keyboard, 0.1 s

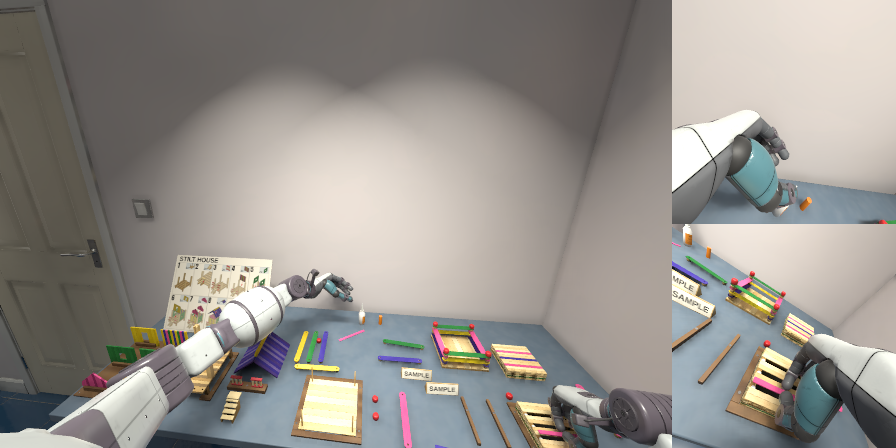R 553 669 435, 0 100 0, 23 0 97, 0, tips 24 45 133, 27 70 136, 9 54 86. L 49 569 892, 86 51 1, -1 2 -100, 41, tips 21 -27 153, 30 -89 155, 6 -89 155. Base. Camera 712, 0 30 96, 100 0 0

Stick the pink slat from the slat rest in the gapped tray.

R> f3
